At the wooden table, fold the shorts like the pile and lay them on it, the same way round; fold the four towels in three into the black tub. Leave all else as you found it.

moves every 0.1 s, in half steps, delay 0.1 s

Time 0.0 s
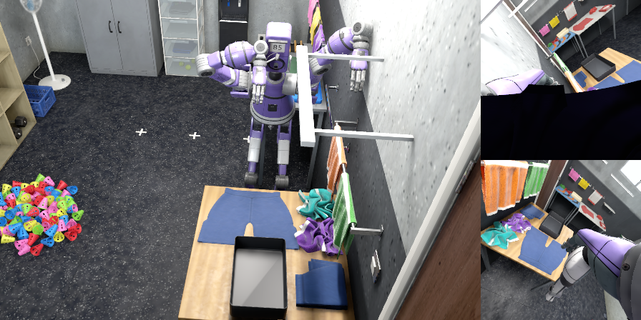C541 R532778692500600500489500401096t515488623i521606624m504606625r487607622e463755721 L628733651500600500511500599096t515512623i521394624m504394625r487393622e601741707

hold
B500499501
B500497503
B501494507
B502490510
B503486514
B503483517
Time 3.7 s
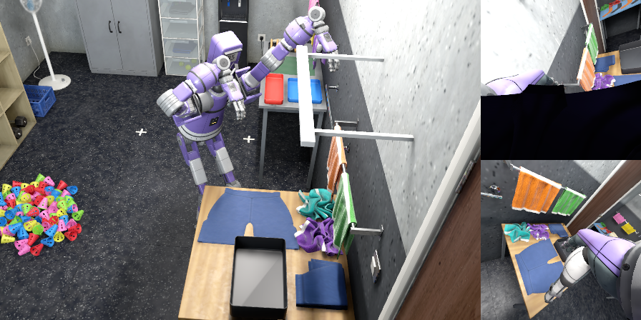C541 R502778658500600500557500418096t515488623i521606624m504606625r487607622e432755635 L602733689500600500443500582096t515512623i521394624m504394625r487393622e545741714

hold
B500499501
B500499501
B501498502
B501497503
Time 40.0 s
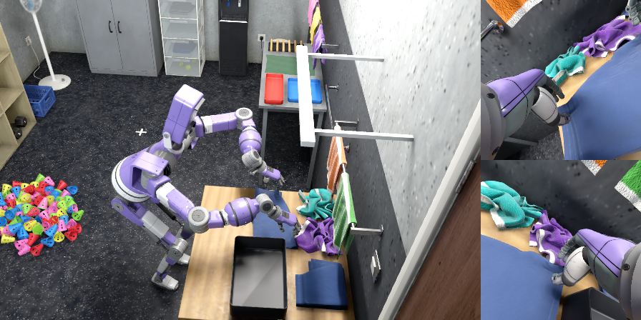C541 R566884569511599499599489492036t515521624i521572625m504572625r488573621e465846549 L552884638510599499401511507036t515479624i521428626m504428625r487427622e513826715

R482496506501508502500t500492500i500508500m500508500r500508500 L505496488501510502500t500508500i500492500m500492500r500492500
R471490510501514502500t500494500 L508492479501516502500
R457494514500522504500 L510498473500520504500
R452490517500526504500 L513494467500526504500
R448490519503528505500 L514494464502528503500
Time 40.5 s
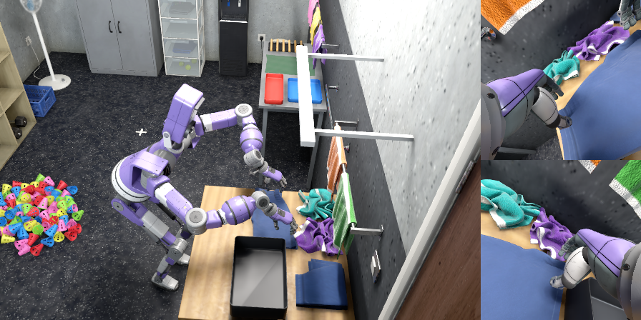C541 R559882571509600499597491479051t515514624i521580625m504580625r488581621e462846546 L554883633508600499402508519052t515487624i521420626m504420625r487419622e513823712

R447492520503528505500 L515494461502530503500
R449494520501528506500 L515496461502530503500
R454496520501530506500 L515498461500530504500
R459498521501530506500 L515498461501530506500
R464500521501528506500e511494507 L513498462500530504500e505496474
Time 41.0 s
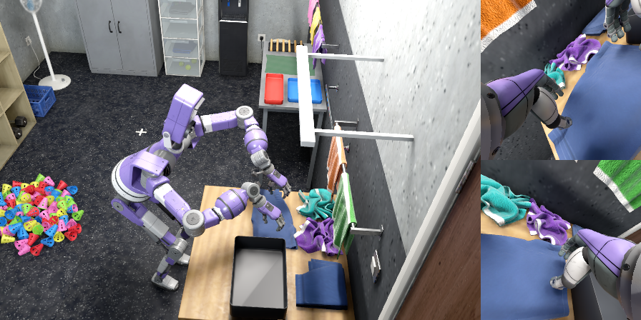C541 R546880576505600499588495454052t515514624i521580625m504581625r488581621e461846545 L558882623504600499411504546052t515487624i521420626m504419625r487419622e515823707

R468500521503528505500 L513498462502530503500
R473500521503528505500 L513498462502530503500
R477500520503526505500 L513500462501530502500
R480504521500526504500 L513504462501530502500
R483506522499524503500 L511506463500530500500
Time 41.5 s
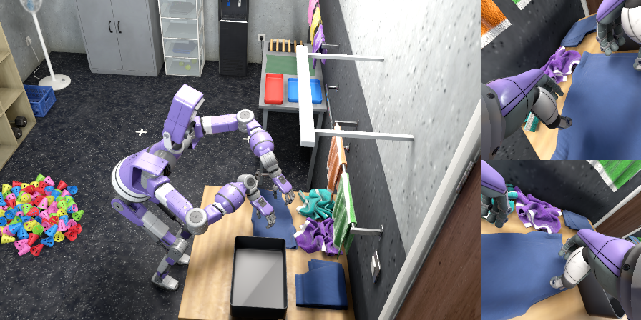C541 R538880582501600500574500433052t515514624i521580625m504581625r488581621e464846549 L561881613500600500427500569052t515487624i521420626m504419625r487419622e516825698

R484510521500522500500 L510510466500530500500
R484512523500520500500e516500519 L511512463500530500500
R486516524498522501500e518488519 L510516462502528499500
R487520526497522502500e522484522 L510518462502528499500
R489522525497522502500e519488521 L508520463502528499500
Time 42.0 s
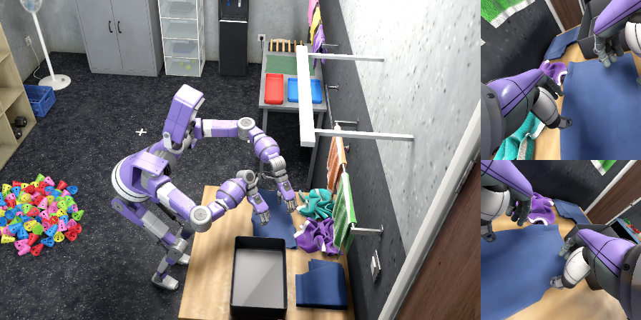C541 R534883588501600501559500419052t515514624i521580625m504581625r488581621e468845553 L564884603499600499449500586052t515487624i521420626m504419625r487419622e516832688

R491524524498522501500e521488525 L511522463502530499500
R494524522500522500500e519488524 L510522466501528497500
R496526521501520502500e520490526 L509524467501526497500
R498522517499516503500e515492521 L509520472502522499500
R499518514500512500500e513492518 L507518480500518500500
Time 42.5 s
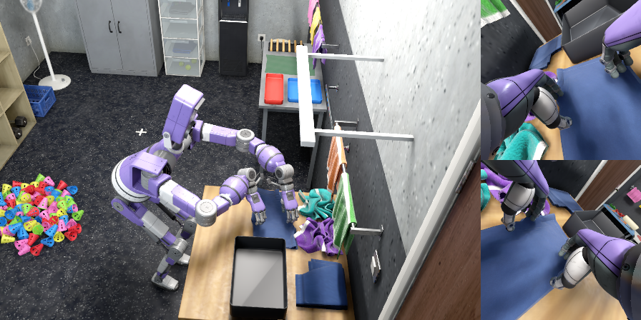C541 R532890594500600500542500409052t515514624i521580625m504581625r488581621e473843559 L567890594500600500473500596052t515487624i521420626m504419625r487419622e513839670

R501510509500508500500e510492513 L505510488499510498500
R500506504 Le498496485
hold
L500498500500500500500
hold
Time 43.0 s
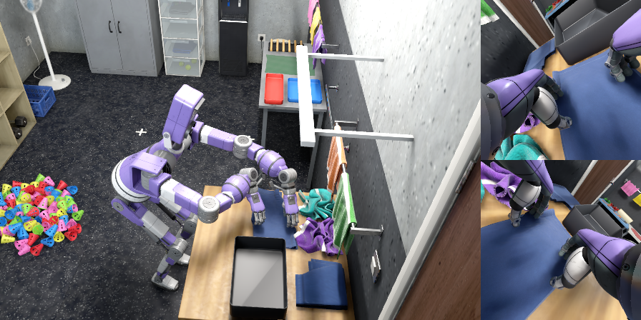C541 R532892595500600500537500407052t515514624i521580625m504581625r488581621e474842561 L567892591500600500479500598052t515487624i521420626m504419625r487419622e511839666

hold
R500502500 L500502500
R500506500e500496500 L501506502
R500512500e499494498 L501512502
R501516502e500494500 L501518502
R501520502e501496502 L500520500
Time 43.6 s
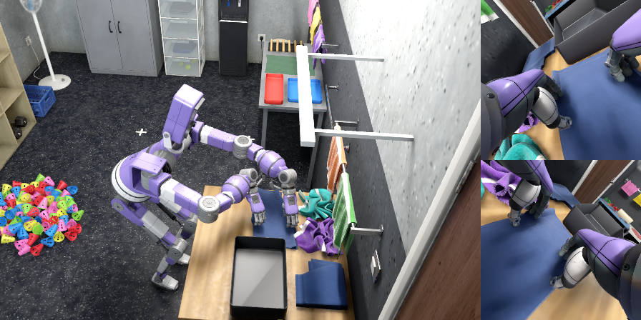C541 R532894595500600500538500407052t515514624i521580625m504581625r488581621e474841561 L567894592500600500479500598052t515487624i521420626m504419625r487419622e511840665

R501520502e505492504 L501520502
R498518501e505492504 L499518503
R498512501e500496500 L499514503
R500508500e501496502 L500508500
hold
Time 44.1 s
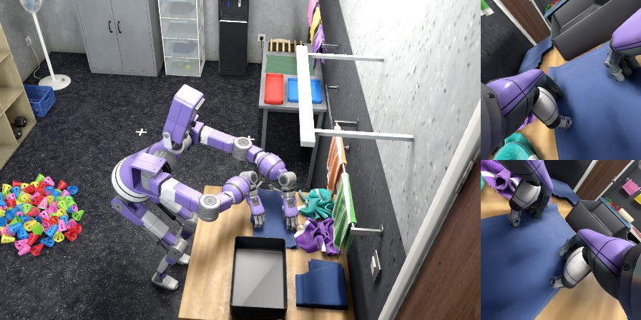C541 R532898596500600500538500407052t515514624i521581625m504581625r488581621e475839561 L567898592500600500479500598052t515487624i521420626m504419625r487419622e511842665

hold
Rt501501500i500499500 Lt500499500r500501500
Rt501506500i500495500m500495500r500495500 Lt500494500i500505500m500505500r500505500
hold
Rt500505500i500495500r500495500 Li500505500r500505500
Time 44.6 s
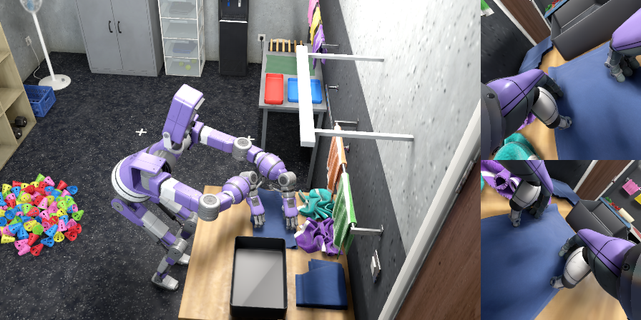C541 R532898596500600500538500407047t515515624i521577625m504577625r488578621e475839561 L567898592500600499479501598047t515484624i521422626m504422625r487423622e511842665

Rt500505500i500496500m500496500r500495500 Lt500495500i500505500m500505500r500505500
Ri500496500m500496500r500495500 Li500505500r500505500
Ri500496500m500496500r500495500 Li500506500m500505500r500505500
Rt500505500i500496500m500496500r500495500 Lt500495500i500506500m500505500r500505500
Rt500505500i500496500m500496500r500495500 Li500506500m500505500r500505500
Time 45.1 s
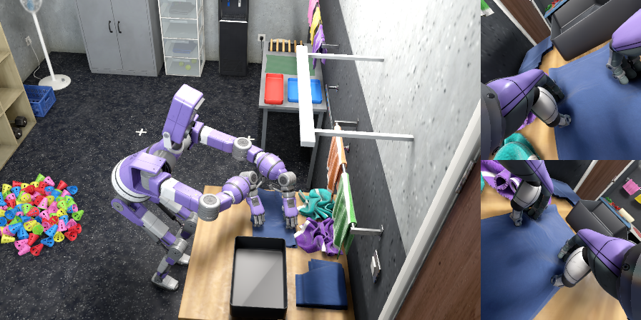C541 R532898596500600500538500407039t515517625i521573625m504572625r488571621e475839561 L567898592500600500479500598038t515482624i521428626m504428625r487430622e511842665

Rt500506500i500496500m500496500r500495500 Lt500495500i500507500m500505500r500505500
Rt500506500i500495500m500496500r499495500 L501508502t500494500i500507500m500505500r500505500
Rt500506499i500495500m500496500r499495500 Li500507499m500505500r500505500
Rt500507499i500495500m500496500r500495500 Lt500494499i500508499m500505500r500505500
R500508500i500495500m500496500r500495500 Lt500493499i500507499m500505500r500505500
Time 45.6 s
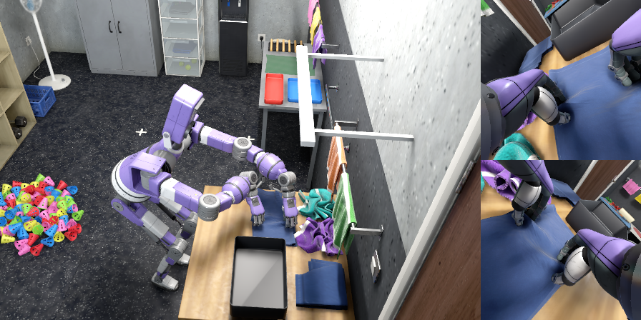C541 R532898596500600500538500407029t515523624i521567626m504566625r487563621e475839561 L567898592500600500479500598026t515477625i521436626m504436625r487438622e511842665

Ri500494500m500495500r500495500 Li500506500m500505501r500505500
Rt501504500i500494500r500495500 Li500506500m500504500r500505500
Rt501504500i500494499m500495500r500495500 Lt499495500i500506500m500505500r500505500
Rt500505500i500493499m500495500r500495500 Lt499495500i500507499m500505500r500505500
Rt500505500i500493499m500495500r500495500 Lt499494500i500507499m500505500r500506500
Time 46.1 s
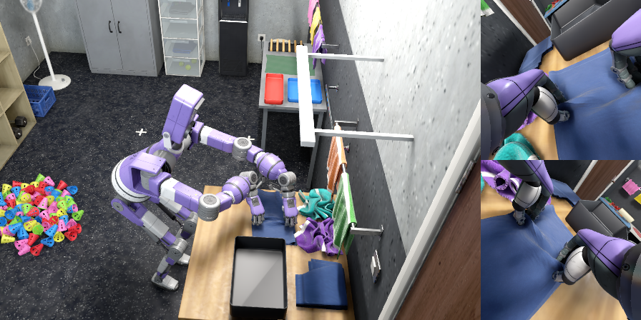C541 R532898596500600500537500407018t515526624i521561626m504560625r487556622e475839562 L567898592500600499479501598014t515473625i521444626m504444625r487446622e511842665

Rt500506500m500495500r500495500 Lt500493500i500507499m500505500r500506500
Rt500506500i500494500m500495500r500495500 Lt500497499i500506499m500505500r500505500
Rt500507500i500494500m500495500r500494500 Li500507499m500505500
Rt500503500i500494500m500494500 Lm500506499
Rt500502499i500492498m500494499 Lt500486497i499506498m501502498
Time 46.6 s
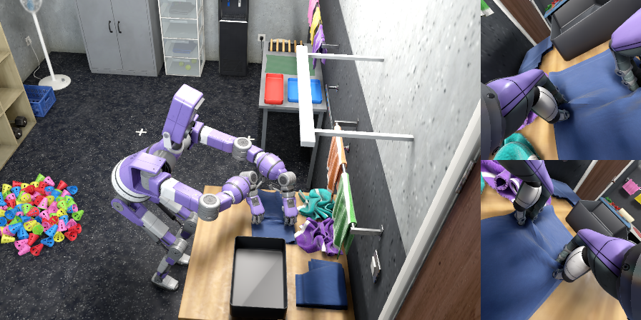C541 R532897596500600500538500407010t515529626i521555626m504554626r487549622e475839562 L567898592500600500479500598008t515474625i522451625m504450626r487453622e511842665

Ri500492498m500493499 Lt502472492i498512495m501505497
Rt500513497m500497498 Lt504460484i497518491m501509495
Rt502527491i498487494m501494496 Lt505459482i497520490m501510495
Rt504539484i498480490m501491494 Lm501511494
R498508501t504540482i498478489m501489494 Lt505461482i497522489m501512494
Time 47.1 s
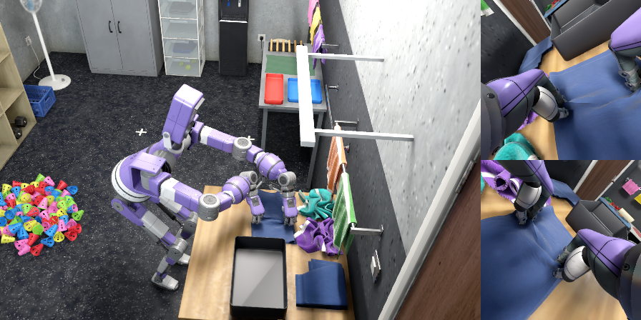C541 R532898596501600500537500407004t516533624i520552626m504552626r487548622e475839562 L567898592500600500479500598004t515468625i522450625m506449625r487452622e511842665

Rt504538482 Lt504460482
Ri499477489m501488494
Rt504538481i498476488m501487493
Lt504461481
hold
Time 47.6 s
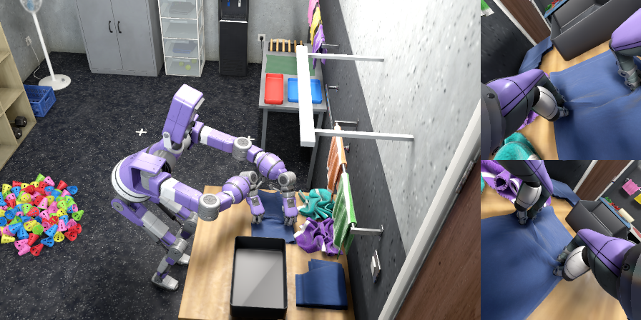C541 R532897596500600500537500407003t517534625i522552626m509553626r487548622e475839562 L567897592500600500479500598003t515468625i521450625m508450626r487452622e511842665

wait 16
R498500501 L500500500
R498490501e503480501 L500490500
R497478499e502464499 L501478502
R496466500500498500500e497464495 L499466503500498500500m497513493
R496458500e499462498 L498458504
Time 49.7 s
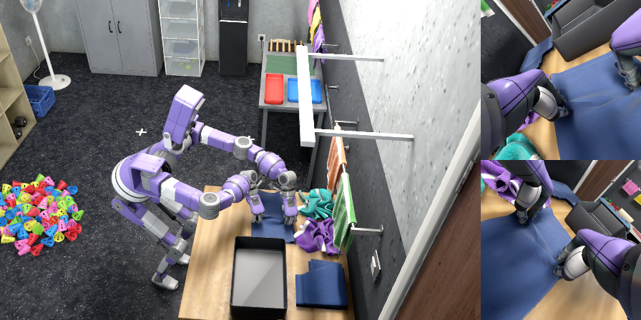C541 R532894596500600500538500407003t517534625i522552626m509553626r487548622e475834561 L567894592500600500479500598003t515468625i521450626m508449626r487452622e512839667

R496456500500498500500e496450498 L498454504500498500500
R496456500e495446499 L499456503500498500500t505460481i497523488
R496454500500498500500e493444500 L499452503
R496458500 L499458503500498500500
R496460500501498502500 L499458503
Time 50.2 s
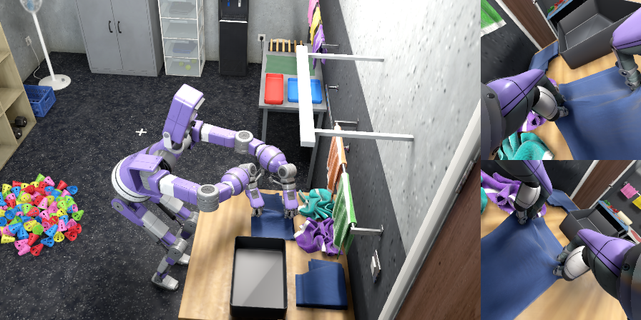C541 R530883596501600500539500408003t517534625i522552626m509553626r487548622e474821561 L566883593500600500477500597003t516467625i522450626m504450626r487452622e513833671

R496470500501498502500e495478499 L499466503500498500500i496524488e503488505
R497478499e496476500 L501474502e500484504
R498488501 L501488502
Lm501514493
L503498501
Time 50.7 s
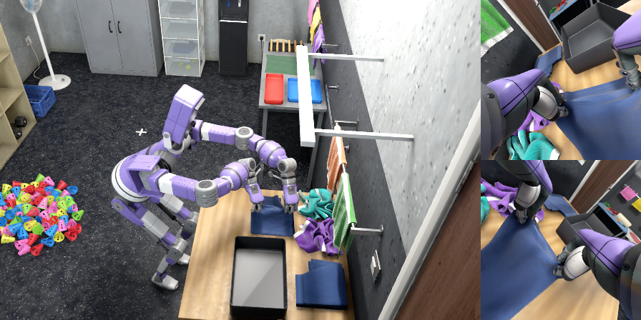C541 R530876596500600500540500408003t517534625i522552626m509553626r487548622e473817561 L566877593500600500476500597003t516467625i522450626m504450626r487452622e514830672

L503498501
hold
hold
hold
R496488500498496501500 L499486503499496498500
R491472501497494499500 L495470507497494499500
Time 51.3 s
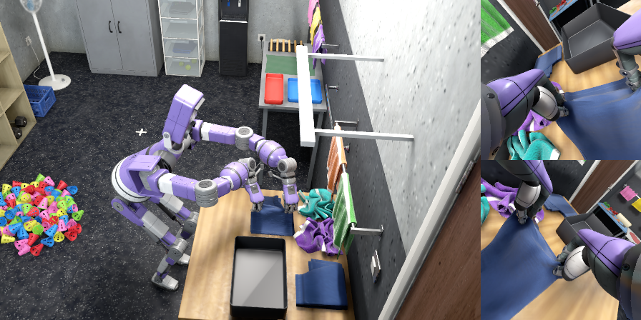C541 R530876596500600500540500409003t517534625i522552626m509553626r487548622e473816561 L566876593500600500476500597003t516468625i522450626m506450626r487453622e514829673

R487456501496490500500e487454501 L493454511496492500500
R484446500496488500500e478440499 L490444515496490500500
R482438501494486501500 L488436519495486499500
R481436499494486501500 L486434520495486499500
R484438500493484500500 L484436521493486500500
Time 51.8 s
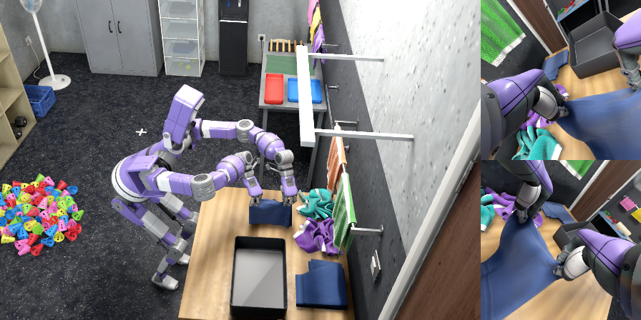C541 R526863596500600496550496413003t518534625i522552626m509553626r487548622e468805560 L563863596500600496467504594003t516468625i522450626m506450626r487453622e515821684

R483442498493484500500 L485440522493486500500e495460547
R486444499493482500500 L484442523493482500500
R487450498493480500500 L484446523492482498500
R488454495492478498500 L483452526492480498500
R488454495494476497500 L481454527494478497500
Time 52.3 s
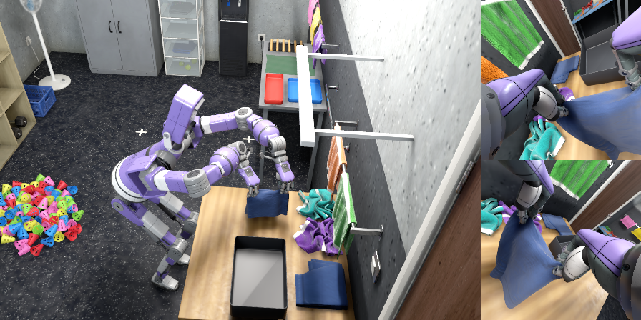C541 R523848595503599489563490423003t518534625i522552626m509553626r487548622e462798557 L558848602503599489454511588003t515467625i522450626m506450627r487453622e513812696

R490456494494476497500 L479456528493478495500
R490458494493476495500 L479456528491478496500
R490462494491476496500 L480460530491478496500e480464542
R492464493491476496500 L480462530493476495500e478462538
R493464492494476497500 L477464528494476497500e484478532
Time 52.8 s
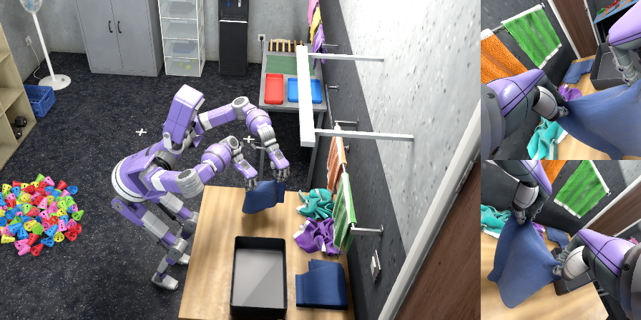C541 R521838594509598483578482440003t519534624i522552626m509553626r487547622e455795552 L553838609509598483437519576003t515467625i522450626m506450627r487453622e509803708

R494466494494474497500 L478466527494476497500e493498527
R497472495493474495500e481512476 L480470525494478494500e495504524
R497472495494476494500e488524472 L481472523494478494500e495504519
R499474494496476493500e488528472 L480472521496476493500e497500511
R500474493496476493500e485522474 L481474518498476492500e499500505
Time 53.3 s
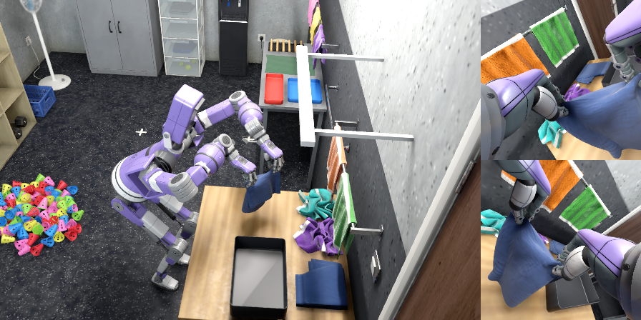C541 R520829592518596481588476460003t519535624i522553626m509553626r487547622e450798546 L547829615518596480424526559003t515467625i522450626m506450627r487453622e507802714

R503476494496476493500e486524476 L481474518498476492500e501502502
R506476494496476493500e489528477 L481476518497476495500e502502496
R506480494497476495500t501537482 L481478518497476495500e499494494
R508480493499476494500 L480480517498476492500e499494491
R509480495498476492500 L477478516498476492500e502496487
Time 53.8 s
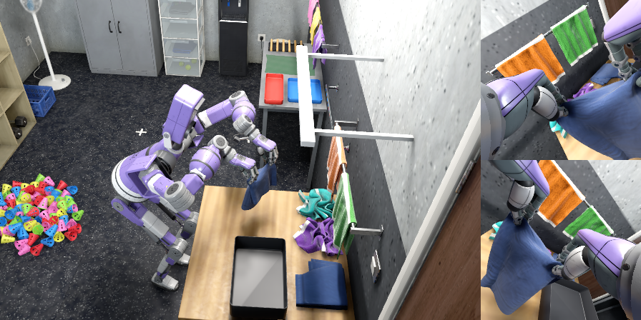C541 R521823591528594482593469482003t520535624i522553626m509553626r487547622e446803540 L542823620528594482415533540003t514467625i522450626m506449627r487453622e507802713

R510482494498476492500 L479482515499476494500
R512486493496476493500 L482484513499478494500
R513488495497478495500 L484486512497480495500
R511490496500484496500 L485490511497484495500
R510494497500488496500 L488494507500488496500
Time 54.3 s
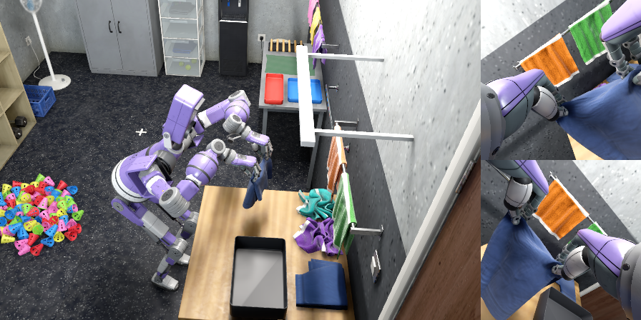C541 R524818590537592486593463503003t520535624i522553626m509553626r487547622e443806536 L537818624537592486411539521003t514467625i522450626m506449627r487453622e506799710

L495498503501492497500
R502498496 L498500501
R501500497500500500500
hold
hold
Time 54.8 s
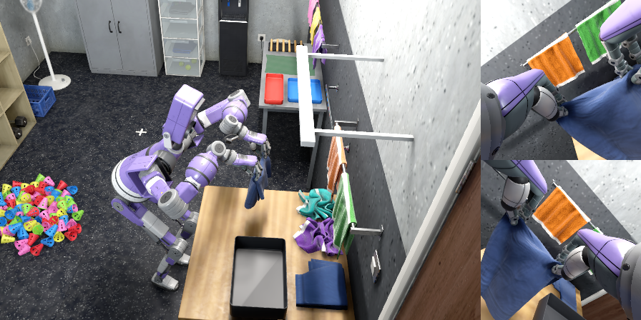C541 R525818590539591488592461507003t520535624i522553626m509553626r487547622e442807536 L536818624539591488410541517002t514467625i522450626m506449627r487453622e506798709

hold
hold
hold
hold
hold
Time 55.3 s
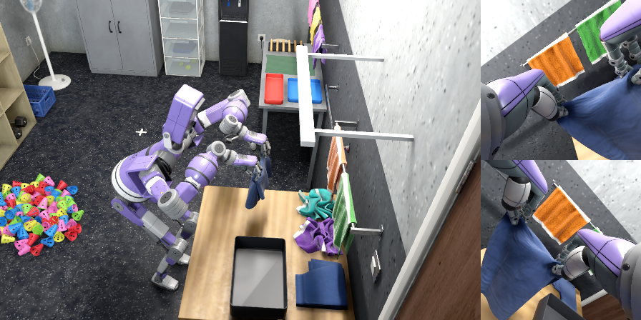C541 R525818590539591488592461507002t520535624i522553626m509553626r487547622e442807536 L536818624539591488410541517002t514467625i522450626m506449627r487453622e506798709

hold
hold
hold
hold
hold
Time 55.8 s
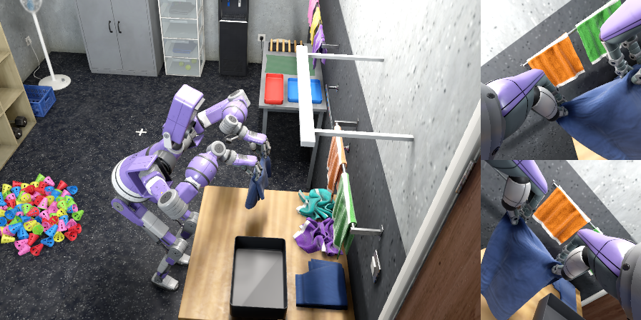C541 R525818590539591488592461507003t520535624i522553626m509553626r487547622e442807536 L536818624539591488410541517002t514467625i522450626m506449627r487453622e506798709

hold
hold
hold
hold
hold
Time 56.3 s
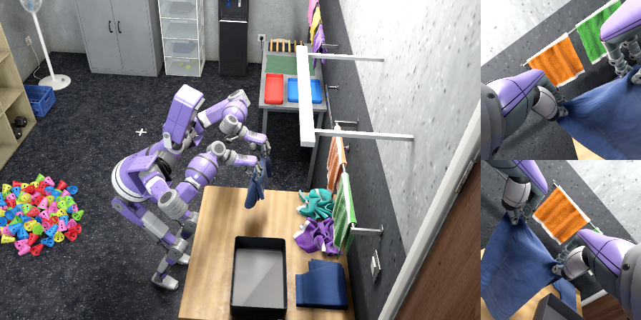C541 R525818590539591488592461507002t520535624i522553626m509553626r487547622e442807536 L536818624539591488410541517002t514467625i522450626m506449627r487453622e506798709

hold
hold
hold
hold
hold
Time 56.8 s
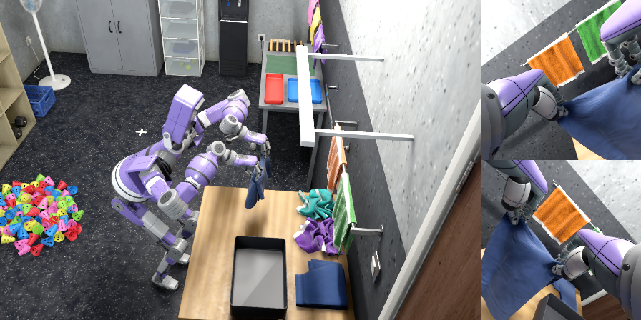C541 R525818590539591488592461507002t520535624i522553626m509553626r487547622e442807536 L536818624539591488410541517002t514467625i522450626m506449627r487453622e506798709

hold
B501496501
B502490504
B503483507
B504477509
